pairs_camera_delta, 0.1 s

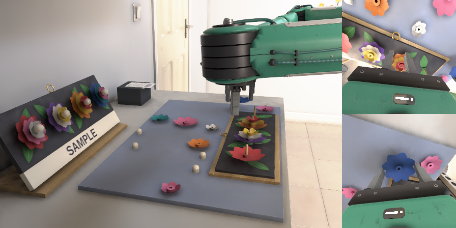R 260 -61 1260, 1 95 32, 99 -6 13, 80. L 193 -14 1008, 2 95 32, 7 -32 94, 29. Base. Camera 418, -2 -95 -33

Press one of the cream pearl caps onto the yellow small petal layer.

R: position x=+3 y=-5 z=-24 rotation rx=+0.1 ry=-5.4 rz=-2.0 grip=-2 | L: position x=-52 y=+10 z=-10 rotation rx=+0.0 ry=+1.9 rz=+0.7 | base forward=+0 left=+0 turn_left=+0.0
